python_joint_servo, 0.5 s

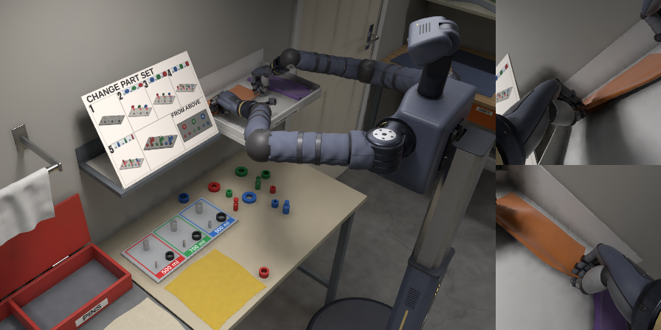R joints 73 20 -66 75 36 -76 53, 712 -92 396, 10 0 -99, 99 -5 10, 3, tips 15 35 124, 21 52 125, 4 53 125, -12 55 122, -28 58 109. L joints 85 33 -102 90 1 -52 98, 735 117 406, 64 -3 -77, -76 7 -64, 0, tips 15 -39 125, 21 -54 126, 4 -55 125, -12 -56 122, -28 -57 109. Torso joints 900. Base. Camera -308 1377 1431, 46 -64 -62, -79 -61 4
right.servo_j([1.282, 0.346, -1.151, 1.306, 0.629, -1.324, 0.921])
right.gripper.move(0.003)
right.move_thumb(0.015, 0.035, 0.124)
right.move_index(0.021, 0.052, 0.125)
right.move_middle(0.004, 0.053, 0.125)
right.move_ring(-0.012, 0.055, 0.122)
right.move_little(-0.028, 0.058, 0.109)
left.servo_j([1.484, 0.576, -1.788, 1.569, 0.011, -0.910, 1.707])
left.gripper.move(0.000)
left.move_thumb(0.015, -0.039, 0.125)
left.move_index(0.021, -0.054, 0.126)
left.move_middle(0.004, -0.055, 0.125)
left.move_ring(-0.012, -0.056, 0.122)
left.move_little(-0.028, -0.057, 0.109)
torso.move(0.900)
base.move(0.000, 0.000, 0.000)

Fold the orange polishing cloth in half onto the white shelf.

right.servo_j([1.280, 0.344, -1.151, 1.299, 0.627, -1.319, 0.919])
right.gripper.move(0.000)
right.move_thumb(0.015, 0.042, 0.125)
right.move_index(0.021, 0.047, 0.125)
right.move_middle(0.004, 0.047, 0.125)
right.move_ring(-0.012, 0.048, 0.122)
right.move_little(-0.028, 0.049, 0.109)
left.servo_j([1.479, 0.575, -1.787, 1.571, 0.007, -0.913, 1.708])
left.move_thumb(0.017, -0.059, 0.118)
left.move_index(0.020, -0.041, 0.122)
left.move_middle(0.004, -0.046, 0.123)
left.move_ring(-0.012, -0.048, 0.122)
left.move_little(-0.028, -0.049, 0.109)
